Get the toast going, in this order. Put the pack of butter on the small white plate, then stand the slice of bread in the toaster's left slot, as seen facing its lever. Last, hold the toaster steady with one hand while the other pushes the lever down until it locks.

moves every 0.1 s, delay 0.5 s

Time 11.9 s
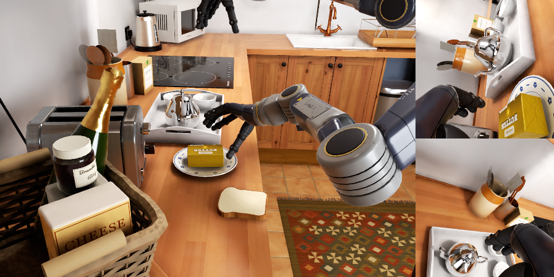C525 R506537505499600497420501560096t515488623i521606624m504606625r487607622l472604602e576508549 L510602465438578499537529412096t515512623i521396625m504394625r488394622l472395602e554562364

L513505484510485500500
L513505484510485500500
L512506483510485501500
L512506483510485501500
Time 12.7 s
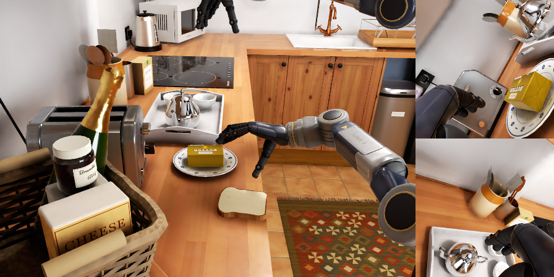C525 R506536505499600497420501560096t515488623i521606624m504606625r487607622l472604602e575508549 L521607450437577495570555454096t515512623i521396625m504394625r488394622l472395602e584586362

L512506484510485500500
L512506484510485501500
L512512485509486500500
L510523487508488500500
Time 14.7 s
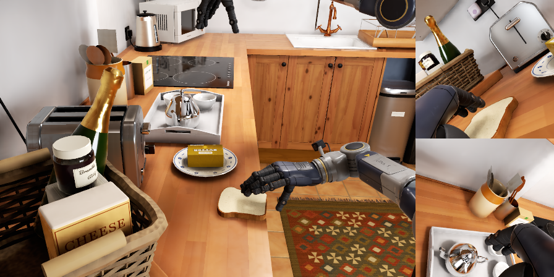C525 R506537505499600497420501560096t515488623i521606624m504606625r487607622l472604602e575508549 L533624434439579492577562517096t515512623i521396625m504394625r488394622l472395602e598592365

hold
L501500499501500500500
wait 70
L500508500
L500516501
L503515500
L508509499
L515504498
L520501498
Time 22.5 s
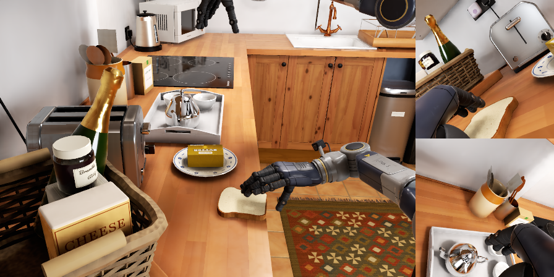C525 R506536505499600497420501560096t515488623i521606624m504606625r487607622l472604602e575508549 L533625434439579492577561517096t515512623i521396625m504394625r488394622l472395602e598592365

L519499498i500498499m500501500
L516497498
L509492498
L503488499
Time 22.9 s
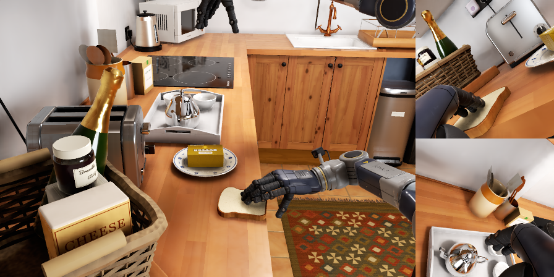C525 R506537505499600497420501560096t515488623i521606624m504606625r487607622l472604602e575508549 L535630434439579492577562517096t515512623i521396625m504393625r488394622l472395602e598592366

L501491500
hold
hold
hold
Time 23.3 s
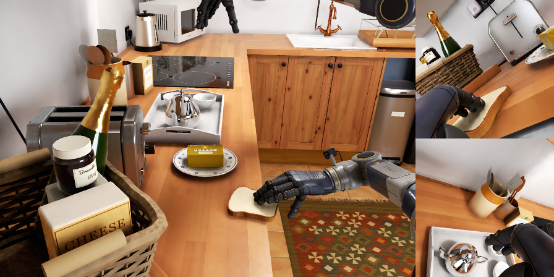C525 R506536505499600497420501560096t515488623i521606624m504606625r487607622l472604602e575508549 L542629433439579492577562517096t515512623i521397625m504394625r488393622l472395602e596591365

hold
hold
hold
hold
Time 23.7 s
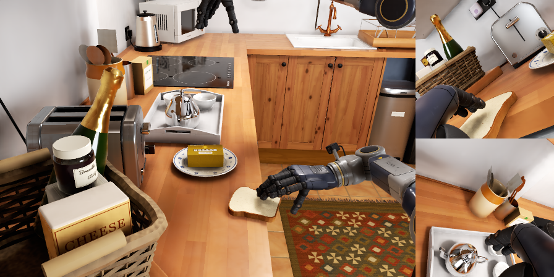C525 R506537505499600497420501560096t515488623i521606624m504606625r487607622l472604602e575508549 L543626434439579492577561517096t515512623i521398625m504394625r488393622l472395602e596591364

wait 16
Li500497499
hold
Li500497499
hold
hold
hold
hold
hold
L500500498499498503500t500487502i500509501m500508500r500508500l500506503
L500500497497497506500t500483502i500512501m500512500r500512500l500509505
L500500497496495510500t500485501i500512500m500512500r500511500
L499500496495494513500t500490500i500510500m500512500r500511500l500506503
L499500496495493514500t500490500i500511500m500512500r500511500l500509503
L498500495495493514500t500488500i500511500m500512500r500511500l500511502
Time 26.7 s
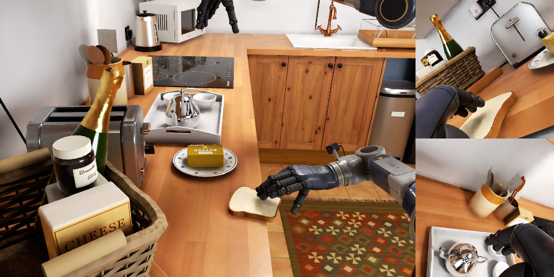C525 R506537505499600497420501560096t515488623i521606624m504606625r487607622l472604602e575508549 L542626433438578492577562517096t515512623i521395625m504394625r488394622l472396602e596591365

L498500495495493514500t500490500i500511500m500512500r500512500l500511501
L498500495494493514500t500491500i500512500m500512500r500512500l500512500
L499500494494493514500t500495500i500503500m500508500l500508500
L499501494494493514500t501494498i500504499m500502499r500507500l500508500e540499538
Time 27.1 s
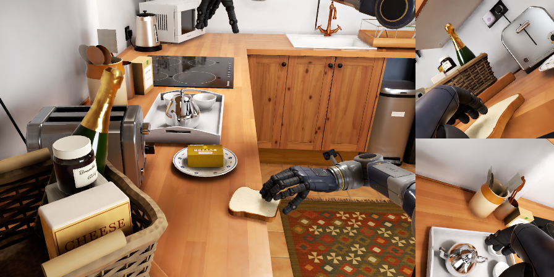C525 R506537505499600497420501560096t515488623i521606624m504606625r487607622l472604602e575508549 L542626432429569483566573518070t515494625i521410626m504408625r488407622l472405607e600593369

L499501495495493514500t500499500i500504500m500503500r500503500l500503500e531496542
L498500497496494513500t500496499i500504500m500501500r500503500l500504500
L498500498496496510500t501487497i500507498m500504499l500502500
L499499498497498507500t500498500i500502500m500501500
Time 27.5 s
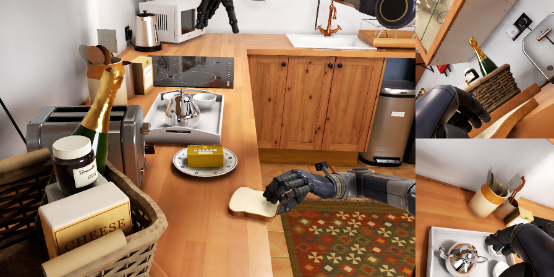C525 R506537505499600497420501560096t515488623i521606624m504606625r487607622l472604602e575508549 L540625429419548467545588517039t515481625i521427626m504426625r488425622l472422609e616596382

L500499498t500492498i500506499m500503499
Lt499506502i500497501m500500501
hold
hold
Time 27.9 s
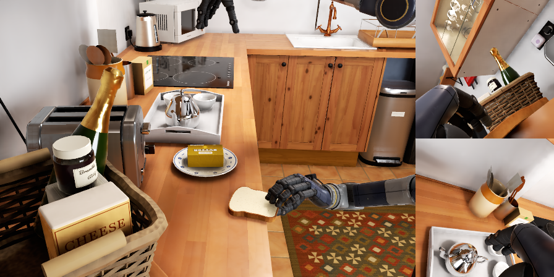C525 R506537505499600497420501560096t515488623i521606624m504606625r487607622l472604602e575508549 L539625427415529456526596513031t515476624i521430625m504429625r488430622l472427609e624594399

hold
hold
hold
L501500498
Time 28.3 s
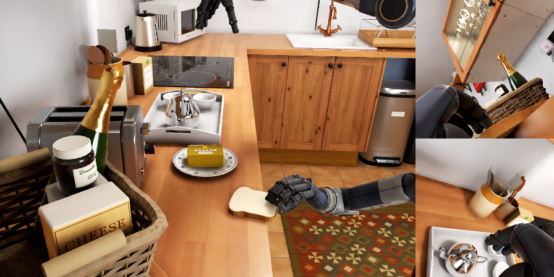C525 R506537505499600497420501560096t515488623i521606624m504606625r487607622l472604602e575508549 L538625427414524454521597511025t515472624i521433625m504431625r488430622l472428609e624594401

hold
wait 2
Lt501488500i500505501m499506501
hold
Li500505501m500506501
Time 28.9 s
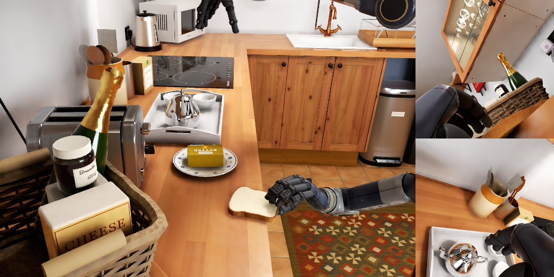C525 R506537505499600497420501560096t515488623i521606624m504606625r487607622l472604602e575508549 L538625427415524454521597511030t515475625i521431625m504430625r488430622l472428609e624594400

Li500506500m501508499
Li500507499m501507499
Li500506499
Li500504499
hold
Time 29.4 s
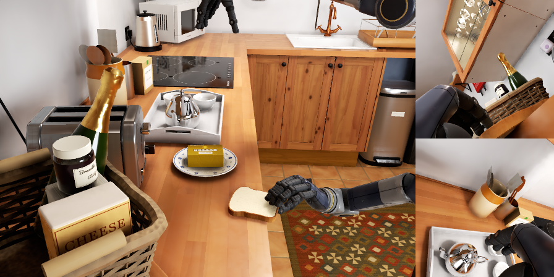C525 R506537505499600497420501560096t515488623i521606624m504606625r487607622l472604602e575508549 L538625426415524454521597511016t516466625i521435626m503435626r488430622l472428609e624594400

hold
L500496498497501499500
L499490498494504497500
L498483499491507495500
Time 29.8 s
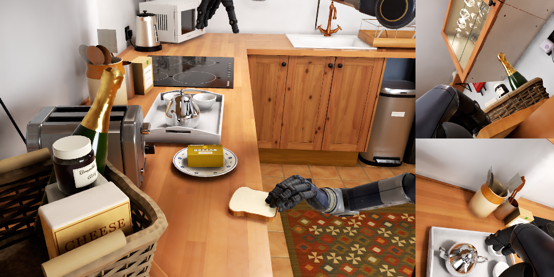C525 R506537505499600497420501560096t515488623i521606624m504606625r487607622l472604602e575508549 L538625426415524454521597511008t516464625i521441626m504442626r488430622l472428609e624594400

L496478500489509494500
L493474502487510494500e441497444
L490473505486510493500
L484472506486510493500
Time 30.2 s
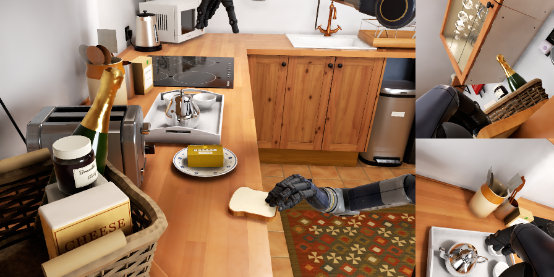C525 R506537505499600497420501560096t515488623i521606624m504606625r487607622l472604602e575508549 L538624426414524454523597508007t516464625i521442626m504442626r488430622l472428609e624594399

L478468511487511493500
L472466513487510494500
L467465514487510494500
L465464515487510494500e488492488
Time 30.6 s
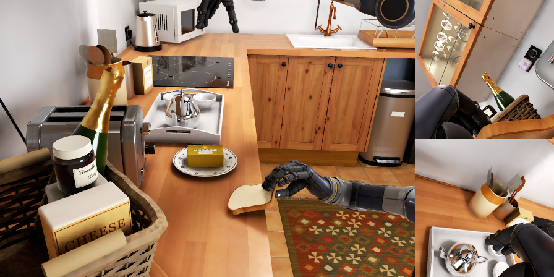C525 R506536505499600498420501560096t515488623i521606624m504606625r487607622l472604602e575508549 L534612428411526463533593484007t516464625i521443626m504442626r488430622l472428609e603594371

L465464515487510494500e494495493
L466465514487510494500
L467466514487511494500
L468467513487511494500
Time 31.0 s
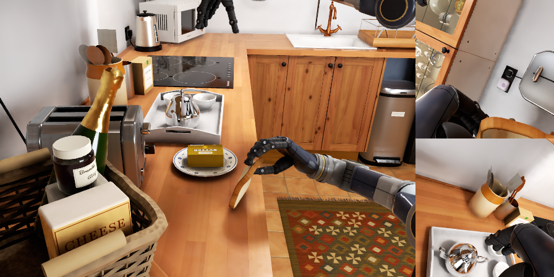C525 R506537505499600497420501560096t515488623i521606624m504606625r487607622l472604602e575508549 L524600433409529471538585463007t516464625i521443625m504442626r488430622l472428609e593590362

L469468511487511494500e464481497
L471470511487511494500e455471495
L473471511487511494500e452462494
L474472510487510493500e452454495
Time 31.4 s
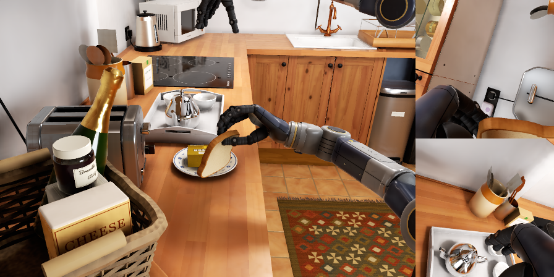C525 R506536505499600498420501560096t515488623i521606624m504606625r487607622l472604602e575508549 L506583440408535479540568439007t516464625i521443625m504442626r488430622l472428609e587586359

L474473510487510493500e454446495
L474474510487510493500
L473474509487510493500
L467476509487510493500
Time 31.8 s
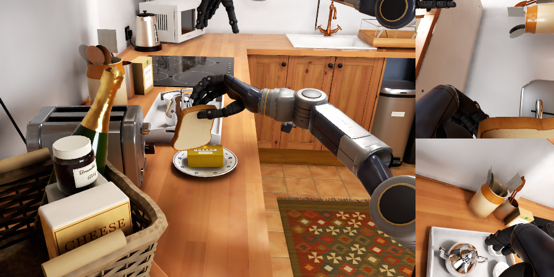C525 R506537505499600498420501560096t515488623i521606624m504606625r487607622l472604602e575508549 L495571446409540486535552422007t516464625i521443625m504442626r488430622l472428609e574578357

L460479508488510493500
L455484505490509493500
L452488501492507495500
Re499499499 L451492498494505497500e492473525
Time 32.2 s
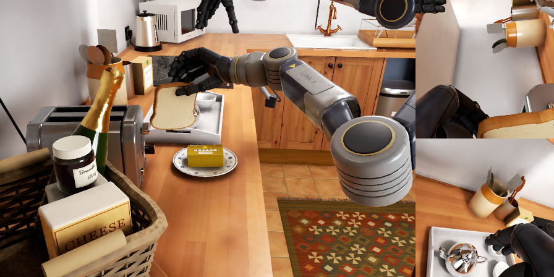C525 R506537505499600498420501560096t515488623i521606624m504606625r487607622l472604602e576508549 L481559451413548491525528407007t516464625i521443625m504442626r488430622l472428609e550548355

Re499499499 L452497496495503497500e492499528
L454501495496503497500e492511532
L456502496497503498500e493515539
L462503496497503499500
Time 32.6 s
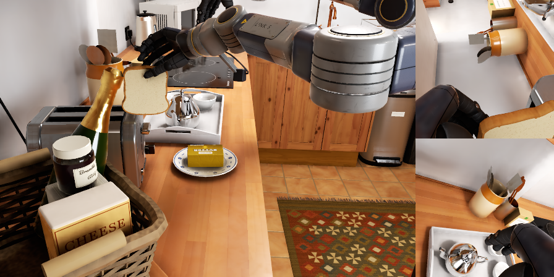C525 R506537505499600498420501560096t515488623i521606624m504606625r487607622l472604602e576508549 L464552454416554494515512402007t516464625i521443625m504442626r488430622l472428609e543525359

L472504496497502499500
L484505497498501499500
L495504498
hold
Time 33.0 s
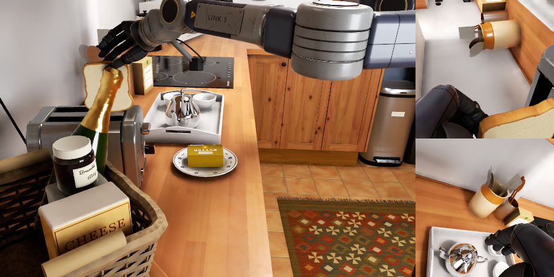C525 R506536505499600498420501560096t515488623i521606624m504606625r487607622l472604602e576508549 L440550452418557494509503400007t516464625i521443625m504442626r488430622l472428609e539521375

hold
hold
hold
L503500499
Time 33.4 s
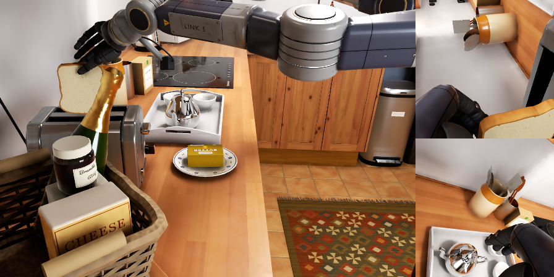C525 R506537505499600497420501560096t515488623i521606624m504606625r487607622l472604602e576508549 L431551452419558495507500400007t516464625i521443625m504442626r488430622l472428609e538524387

L504500499
hold
hold
L503499499
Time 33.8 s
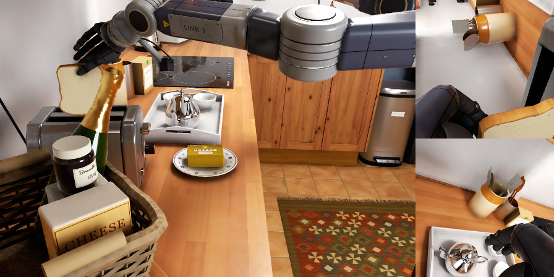C525 R506536505499600497420501560096t515488623i521606624m504606625r487607622l472604602e576508549 L431552451419558495507500400007t516464625i521443625m504442626r488430622l472428609e538524387

hold
hold
hold
hold
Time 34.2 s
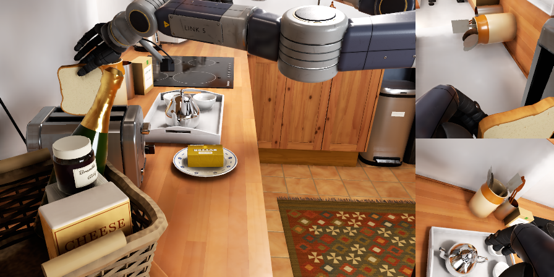C525 R506537505499600497420501560096t515488623i521606624m504606625r487607622l472604602e576508549 L431552451419558494507500400007t516464625i521443625m504442626r488430622l472428609e538524387

hold
hold
hold
hold
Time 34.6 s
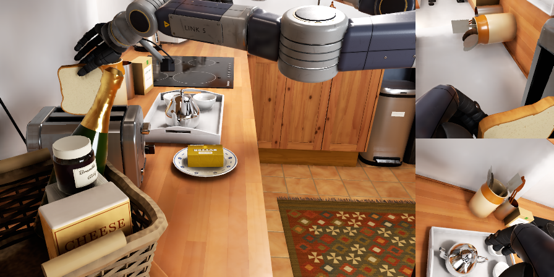C525 R506537505499600497420501560096t515488623i521606624m504606625r487607622l472604602e576508549 L432552452419558494507500400007t516464625i521443625m504442626r488430622l472428609e538524387

hold
hold
hold
hold
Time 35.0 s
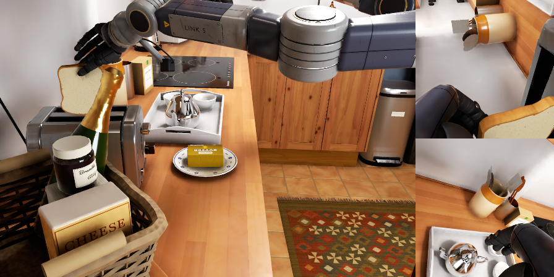C525 R506537505499600497420501560096t515488623i521606624m504606625r487607622l472604602e576508549 L432552452419558494507500400007t516464625i521443625m504442626r488430622l472428609e538524387

hold
hold
L503506501
L503514503
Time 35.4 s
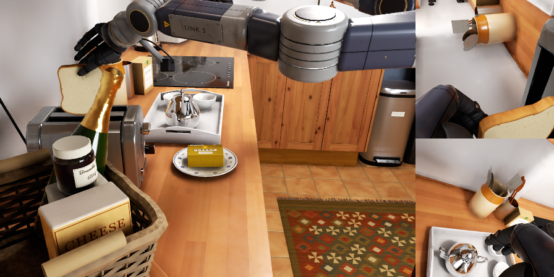C525 R506537505499600497420501560096t515488623i521606624m504606625r487607622l472604602e576508549 L432552452419558494507500400007t516464625i521443625m504442626r488430622l472428609e538524387

L502518503
L502519500
L503522499
L503523498500500500500
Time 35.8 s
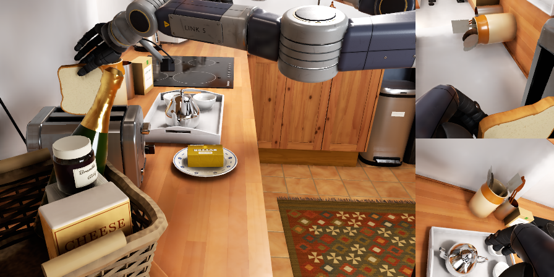C525 R506536505499600497420501560096t515488623i521606624m504606625r487607622l472604602e576508549 L432553452419558494507500400007t516464625i521443625m504442626r488430622l472428609e538524387

L503525498
L502524498
L503522498
L503518499
